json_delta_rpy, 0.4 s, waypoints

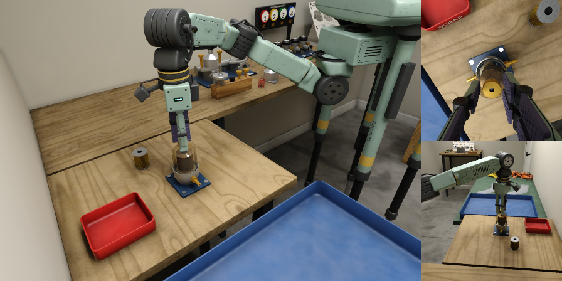R 761 241 133, 0 0 -100, 0 -100 0, 33. Base. Camera 789 769 463, -15 -83 -54, -98 21 -5

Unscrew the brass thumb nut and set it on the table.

{"arm": {"position": {"x": -0.4, "y": 0.0, "z": 0.2}, "rotation": {"roll": 0.1, "pitch": 0.0, "yaw": -52.3}}}
